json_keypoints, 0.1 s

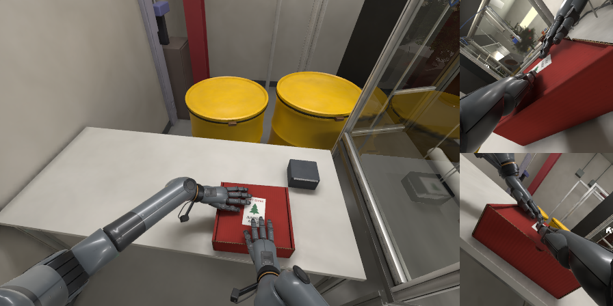R 372 -54 55, 30 2 -95, 95 6 30, 28, tips 58 103 74, 33 143 97, 6 152 102, -22 144 97. L 529 74 48, 18 -27 -95, -21 93 -30, 28, tips 58 -103 74, 33 -142 97, 6 -153 102, -22 -144 97. Base. Head 7 46. Camera 129 9 769, 69 8 -72, 12 -99 0
{"right": {"points": [335.4, -55.7, 169.7, 349.0, -55.0, 48.1, 394.5, -52.3, 62.7], "thumb": [57.8, 103.0, 74.4], "index": [33.3, 142.7, 96.7], "middle": [5.6, 152.1, 102.2], "ring": [-21.8, 143.8, 96.7]}, "left": {"points": [508.1, 106.7, 161.7, 524.4, 96.5, 40.8, 534.3, 51.9, 55.4], "thumb": [57.8, -103.0, 73.7], "index": [33.3, -142.4, 96.7], "middle": [5.6, -152.7, 101.6], "ring": [-21.9, -144.4, 97.0]}, "base": [0.0, 0.0, 0.000], "head": [0.119, 0.800]}

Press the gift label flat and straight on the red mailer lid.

{"right": {"points": [353.4, -44.5, 168.4, 368.2, -43.6, 46.9, 413.3, -40.9, 61.8], "thumb": [57.6, 102.9, 74.3], "index": [33.3, 142.8, 96.5], "middle": [5.6, 152.3, 101.9], "ring": [-22.2, 143.3, 97.4]}, "left": {"points": [508.4, 106.1, 159.9, 524.6, 96.2, 39.2, 534.1, 53.4, 52.7], "index": [32.3, -140.3, 99.2], "middle": [5.6, -151.6, 102.7], "ring": [-21.9, -143.9, 97.3]}}
